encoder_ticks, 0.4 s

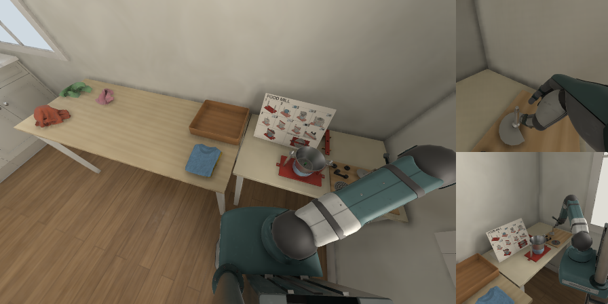R joints 65 58 85 -10 46, 394 -633 127, 52 -9 -85, -17 -98 0, 16, tips 15 25 124, 15 68 126, 6 44 74. Torso joints 744. Base. Head 2 56. Camera 10 175 863, 55 2 -83, 3 -100 0
2787,2708,3013,1933,2571,16,15,25,124,15,68,126,6,44,74,744,0,0,2048,2067,2689

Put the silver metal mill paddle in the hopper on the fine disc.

2772,2768,2950,1935,2573,16,15,25,124,15,68,125,6,44,74,744,0,0,2048,2066,2689
